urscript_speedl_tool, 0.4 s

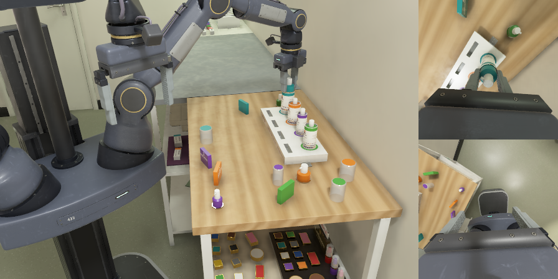R -140 254 604, 0 100 0, -77 0 -64, 110. L 251 441 1167, 0 100 0, 80 0 59, 37. Base. Camera 564, -3 48 88, 100 5 0

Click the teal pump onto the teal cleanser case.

speedl(in_tool([0.000, 0.001, 0.000, 0.00, 0.00, 0.00]), a=5) # right
rq_move(0) # right
speedl(in_tool([0.002, 0.000, 0.012, 0.00, 0.00, 0.00]), a=5) # left
rq_move(255) # left
set_base([0.000, 0.000, 0.000])
